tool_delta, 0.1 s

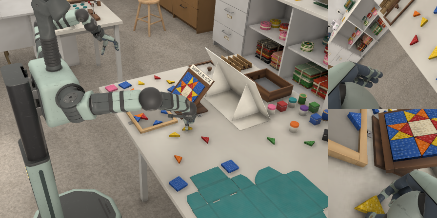R 120 1066 1367, 0 100 0, 20 0 98, 10, tips 13 23 104, 13 55 105, 5 37 60, -8 34 53. L -306 878 1831, -1 100 0, -79 -1 -62, 81, tips 13 10 103, 18 -89 104, 3 -89 105, -11 -90 102. Base. Camera 1929, 0 57 82, 100 0 0

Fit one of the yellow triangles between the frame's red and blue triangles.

R500500499500500500490t500505499i501496499m500500498r500500499 L500500500 B500500500
